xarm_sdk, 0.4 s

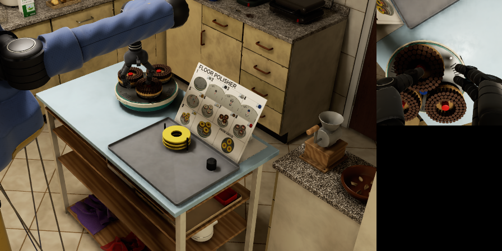R 820 -116 153, 2 -2 -100, -64 77 -3, 70, tips 0 -47 174, 15 45 177, -15 46 177. Base. Camera -885 -1337 1393, 71 40 -58, 49 -87 1
arm.set_servo_cartesian([819.6, -116.4, 153.2, -178.6, 0.1, -140.1])
arm.set_gripper_position(390)
arm.move_thumb(0.0, -46.7, 174.1)
arm.move_index(15.2, 45.5, 176.9)
arm.move_middle(-15.2, 45.9, 176.9)
base.move(0.0, 0.0, 0.0)

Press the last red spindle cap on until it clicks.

arm.set_servo_cartesian([819.1, -116.3, 147.9, -180.2, 0.0, -140.0])
arm.set_gripper_position(510)
arm.move_thumb(0.0, -62.0, 177.5)
arm.move_index(15.2, 57.5, 177.9)
arm.move_middle(-15.2, 57.9, 177.9)
base.move(0.1, 0.0, 0.0)
